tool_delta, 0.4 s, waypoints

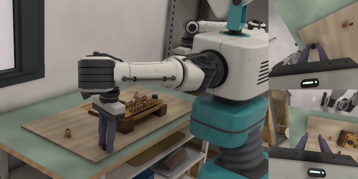R 272 500 1631, 0 100 0, -60 0 -80, 48. L -50 591 1117, 0 100 0, -61 0 79, 36. Base. Camera 615, 3 32 95, 100 -8 0

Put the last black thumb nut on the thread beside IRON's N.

R500500500 L500500500500500500477 B500500500
